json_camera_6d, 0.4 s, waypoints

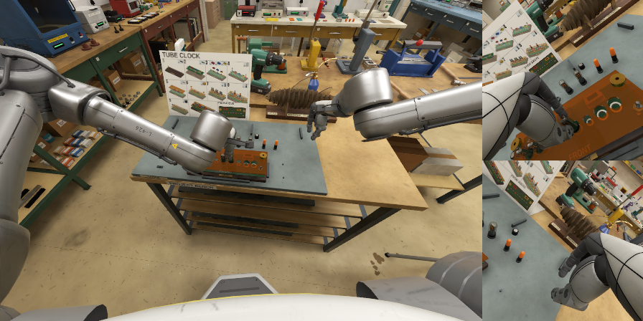R 243 -96 589, 0 65 76, -6 -76 64, 10, tips 15 32 134, 17 70 135, 7 47 80, -11 43 71. L -39 -22 611, 0 63 78, -9 77 -63, 5, tips 16 -35 134, 17 -64 135, 7 -48 68, -11 -47 60. Base. Head -4 50. Camera 557, 0 -64 -77
{"right": {"position": [0.243, -0.096, 0.589], "rotation": [-0.998, 0.045, -0.043, -0.062, -0.763, 0.644], "gripper": 0.010, "thumb": [0.015, 0.032, 0.134], "index": [0.017, 0.070, 0.135], "middle": [0.007, 0.047, 0.080], "ring": [-0.011, 0.043, 0.071]}, "left": {"position": [-0.039, -0.022, 0.611], "rotation": [0.996, 0.070, -0.058, -0.091, 0.774, -0.626], "gripper": 0.005, "thumb": [0.016, -0.035, 0.134], "index": [0.017, -0.064, 0.135], "middle": [0.007, -0.048, 0.068], "ring": [-0.011, -0.047, 0.060]}, "base": [0.000, 0.000, 0.000], "head": [-0.071, 0.868]}

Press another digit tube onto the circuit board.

{"right": {"position": [0.243, -0.097, 0.589], "rotation": [-0.998, 0.045, -0.042, -0.062, -0.763, 0.644], "gripper": 0.011, "thumb": [0.015, 0.031, 0.134], "index": [0.016, 0.070, 0.135], "middle": [0.006, 0.047, 0.080], "ring": [-0.011, 0.043, 0.071]}, "left": {"position": [-0.039, -0.017, 0.619], "rotation": [0.996, 0.059, -0.064, -0.086, 0.780, -0.620], "gripper": 0.000, "thumb": [0.017, -0.050, 0.129], "index": [0.019, -0.050, 0.130], "middle": [0.007, -0.048, 0.067], "ring": [-0.011, -0.047, 0.060]}, "base": [0.000, 0.000, 0.000], "head": [-0.070, 0.868]}
